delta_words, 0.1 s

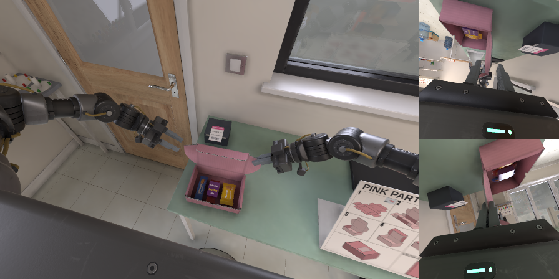R 174 594 347, -78 61 12, -23 -10 -97, 2. L -124 577 414, 82 55 -19, 25 -4 97, 35. Base. Camera 1620, 0 80 60, 100 0 0

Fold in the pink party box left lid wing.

R right 0 tipaway 0 close 2 L right 21 down 15 near 1 tipnear 10 ccw 2 tipright 9
